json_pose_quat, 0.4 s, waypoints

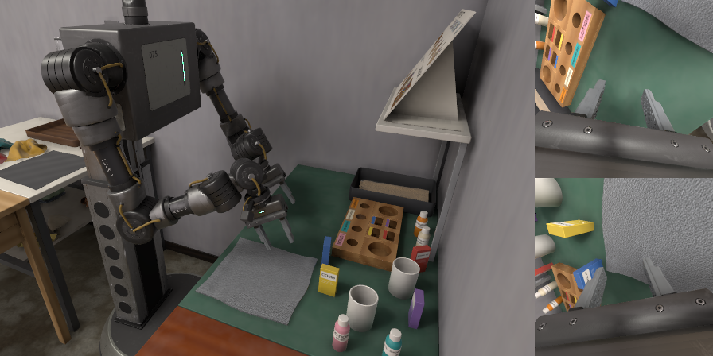R 513 -148 96, 43 1 -90, -88 -21 -42, 55. L 470 39 95, 58 0 -82, -80 -21 -57, 55. Base. Camera 711 -876 668, -27 85 -45, 95 31 1
{"right": {"position": [0.513, -0.148, 0.096], "rotation": [0.143, -0.759, 0.612, -0.168], "gripper": 0.055}, "left": {"position": [0.470, 0.039, 0.095], "rotation": [0.191, -0.742, 0.597, -0.236], "gripper": 0.055}, "base": [0.000, 0.000, 0.000]}

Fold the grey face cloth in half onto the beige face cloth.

{"right": {"position": [0.513, -0.147, 0.096], "rotation": [0.143, -0.759, 0.612, -0.169]}, "left": {"position": [0.470, 0.040, 0.095], "rotation": [0.191, -0.742, 0.597, -0.237]}, "base": [-0.020, 0.002, -0.195]}
